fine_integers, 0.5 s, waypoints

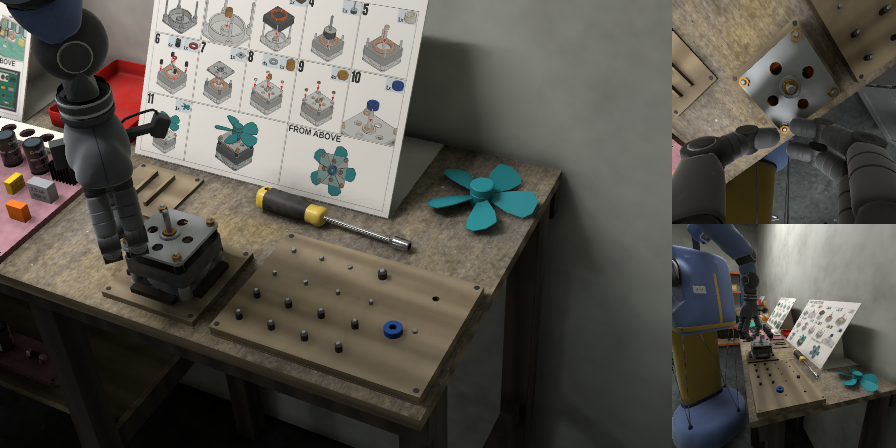R 555 -5 63, -1 0 -100, 26 -97 0, 8, tips 0 -16 159, 15 15 160, -15 14 159. Camera 787 -917 766, 2 79 -62, 99 -9 -7
55482,-482,6342,31107,4138,-143,843,0,-1637,15869,1517,1530,16012,-1517,1382,15943

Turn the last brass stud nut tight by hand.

55848,-996,6346,26653,16583,-125,0,0,-1143,15871,1517,1022,16010,-1517,865,15983
